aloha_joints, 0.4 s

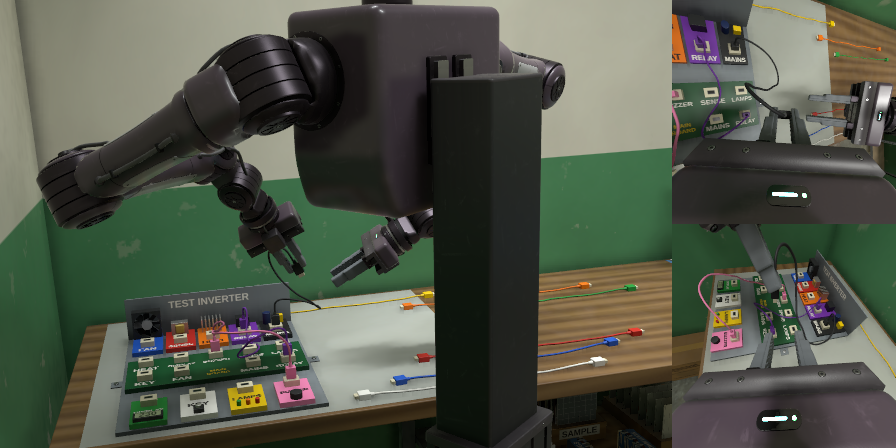R joints 40 85 -115 133 30 -8 33, 322 -165 1017, 64 55 -54, 70 -70 12, 30. L joints 61 29 -82 110 -55 -16 114, 371 -96 1052, 1 -58 -81, -67 -61 42, 17. Torso joints 905. Base. Camera -612 840 1442, 66 -71 -23, -74 -67 -5
[1.065, 0.501, -1.439, 1.912, -0.964, -0.278, 1.987, 0.15, 0.696, 1.481, -2.003, 2.315, 0.529, -0.145, 0.584, 0.27, 0.905, 0.000, 0.000, 0.000]

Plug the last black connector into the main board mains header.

[1.089, 0.539, -1.531, 1.966, -1.013, -0.652, 2.056, 0.00, 0.710, 1.535, -1.977, 2.349, 0.361, -0.249, 0.108, 0.27, 0.905, 0.000, 0.000, 0.000]
